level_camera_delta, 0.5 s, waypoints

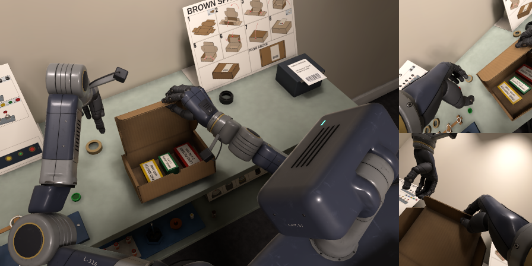R -97 744 745, -75 43 50, -28 -89 35, 0, tips 18 44 122, 20 56 127, 5 55 125, -13 52 123, -28 51 110. L -264 728 671, 10 99 -9, 29 -12 -95, 48, tips 14 -15 124, 21 -79 126, 4 -78 125, -13 -79 122, -28 -81 109. Base. Camera 1758, -2 76 65, 100 2 0

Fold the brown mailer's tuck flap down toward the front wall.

R497518502504500502501t502530483i499474489m500489494r501493497l502496498 L579487548494503507499t500500500i500499500r500500500l500500500 B500500500
